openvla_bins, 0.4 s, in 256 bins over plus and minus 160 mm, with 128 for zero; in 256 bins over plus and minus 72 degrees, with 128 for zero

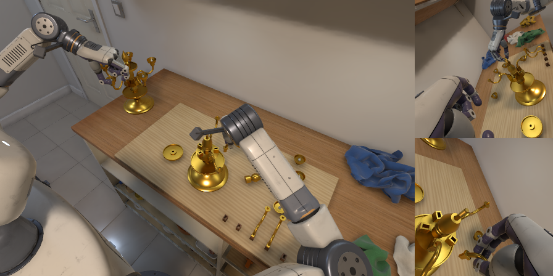R 72 14 704, 13 62 77, -12 -77 63, 3, tips 16 37 124, 24 56 125, 7 54 126, -10 42 56, -22 42 51. L -279 -173 714, 30 68 67, -94 10 33, 25, tips 17 -19 106, 17 -74 107, 6 -44 74, -10 -40 66, -21 -39 60. Base. Camera 1603, -1 -67 -74

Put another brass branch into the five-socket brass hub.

111 120 135 129 134 134 1 128 128 128 128 128 128 128 128 128 128 128 128 128 128 128 128 128 128 128 128 128 66 128 128 128 128 128 128 128 128 128 128 128 128 128 128 128 128 128 128
